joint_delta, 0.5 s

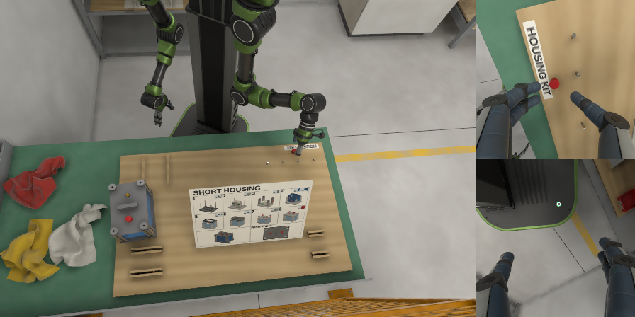R joints 1 -28 84 0 -96 0, 128 -222 549, 0 0 -100, 100 0 0, 126, tips 0 -75 146, 12 74 147, -12 74 147. L joints 78 -6 132 37 -104 131, 210 531 916, 0 0 -100, 97 22 0, 45, tips 0 31 145, 12 -31 146, -12 -31 147. Torso joints 603. Base. Camera 882 459 2075, -40 -11 -91, -39 92 7

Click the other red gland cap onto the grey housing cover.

Rt500500500i500500500m500500500 L501473463493550461486t500493500i500507500m500509500 B500500500
